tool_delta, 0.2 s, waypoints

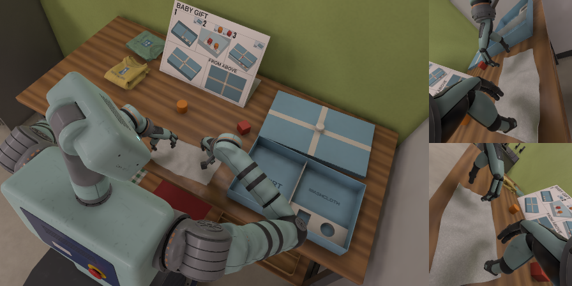R 39 942 572, 0 100 0, -42 1 91, 48, tips 12 9 104, 17 69 105, 3 70 105. L -120 942 600, -1 100 0, -95 -1 -30, 49, tips 12 -8 104, 17 -69 105, 3 -70 105. Base. Camera 994, 5 83 55, 100 -7 0

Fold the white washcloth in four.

R502513496499500487501t500500500i500500500m500500500 L510495497500500514500t500500500i500500500m500500500 B500500500
